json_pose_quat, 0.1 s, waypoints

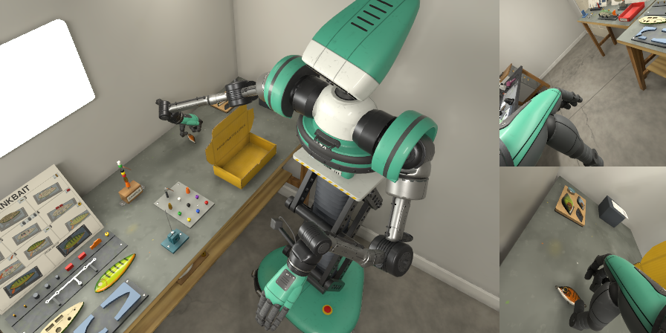R 110 -706 34, -1 0 -100, -99 14 1, 24, tips 17 20 106, 17 74 107, 6 43 74, -10 40 66, -21 39 60. L 498 195 281, 0 0 -100, -100 0 0, 96, tips 15 12 123, 21 -106 124, 4 -106 125, -13 -107 122, -28 -104 102. Base. Camera 811 474 1230, -45 -51 -73, -72 69 -4
{"right": {"position": [0.110, -0.706, 0.034], "rotation": [0.001, 0.655, -0.756, -0.004], "gripper": 0.024, "thumb": [0.017, 0.020, 0.106], "index": [0.017, 0.074, 0.107], "middle": [0.006, 0.043, 0.074], "ring": [-0.010, 0.040, 0.066], "little": [-0.021, 0.039, 0.060]}, "left": {"position": [0.498, 0.195, 0.281], "rotation": [0.000, 0.707, -0.707, 0.000], "gripper": 0.096, "thumb": [0.015, 0.012, 0.123], "index": [0.021, -0.106, 0.124], "middle": [0.004, -0.106, 0.125], "ring": [-0.013, -0.107, 0.122], "little": [-0.028, -0.104, 0.102]}, "base": [0.000, 0.000, 0.000]}

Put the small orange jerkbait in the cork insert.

{"right": {"position": [0.114, -0.708, 0.027], "rotation": [0.001, 0.660, -0.751, -0.005], "middle": [0.006, 0.044, 0.075], "ring": [-0.010, 0.040, 0.067], "little": [-0.020, 0.039, 0.060]}, "base": [0.000, 0.000, 0.001]}
